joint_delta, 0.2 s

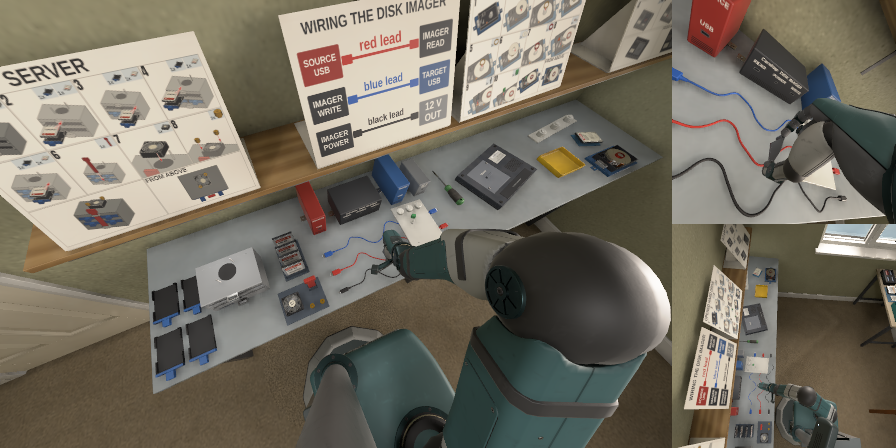R joints -67 33 132 -22 -4, 231 428 78, 4 -1 -100, 35 94 1, 34, tips 15 13 124, 15 79 125, 7 44 66. Torso joints 629. Base. Head 68 62. Camera -37 233 801, 18 43 -88, 93 -38 0

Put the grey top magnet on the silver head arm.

R501500499500500485t500506499i500494499m500500500 B525500501 E499500
